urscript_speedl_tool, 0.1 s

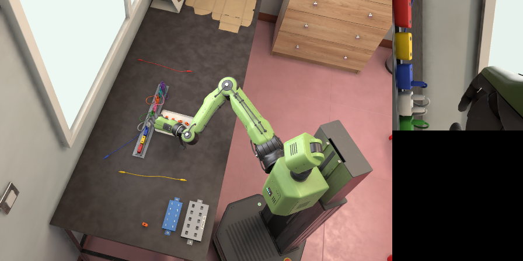R -72 1556 1055, -29 43 86, -93 -33 -15, 10, tips 18 29 107, 18 65 108, 7 44 74, -10 40 66. Base. Camera 1669, 6 84 53, 100 -7 0

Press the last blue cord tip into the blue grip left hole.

speedl(in_tool([-0.020, 0.017, 0.009, 0.26, 0.39, 0.49]), a=5)
rq_move(228)
set_thumb([0.000, 0.000, 0.000])
set_index([0.000, 0.000, 0.000])
set_middle([0.000, 0.000, 0.000])
set_ring([0.000, 0.000, 0.000])
set_base([0.000, 0.000, 0.00])
